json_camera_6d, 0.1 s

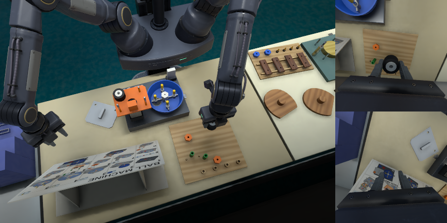R -390 95 760, 1 41 91, 71 -65 29, 41. L 166 43 798, 1 41 91, 96 -25 10, 43. Base. Camera 913, 0 -41 -91
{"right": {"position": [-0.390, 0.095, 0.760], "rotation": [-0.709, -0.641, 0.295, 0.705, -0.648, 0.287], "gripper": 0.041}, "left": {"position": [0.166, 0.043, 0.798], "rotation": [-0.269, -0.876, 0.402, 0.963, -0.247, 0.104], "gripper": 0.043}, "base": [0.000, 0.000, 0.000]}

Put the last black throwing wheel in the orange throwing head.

{"right": {"position": [-0.390, 0.096, 0.760], "rotation": [-0.709, -0.641, 0.295, 0.705, -0.648, 0.287], "gripper": 0.041}, "left": {"position": [0.124, 0.013, 0.782], "rotation": [-0.268, -0.877, 0.398, 0.963, -0.247, 0.106], "gripper": 0.034}, "base": [0.000, 0.000, 0.000]}
